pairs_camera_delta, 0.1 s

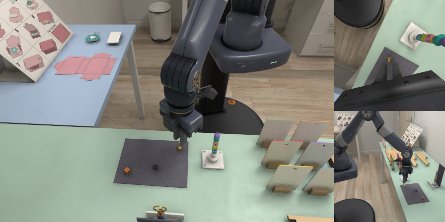R 38 76 626, 4 69 72, 66 52 -54, 16. Camera 566, -4 -69 -72

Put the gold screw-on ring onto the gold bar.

position x=+1 y=+6 z=+6 rotation rx=-0.6 ry=+0.3 rz=-0.2
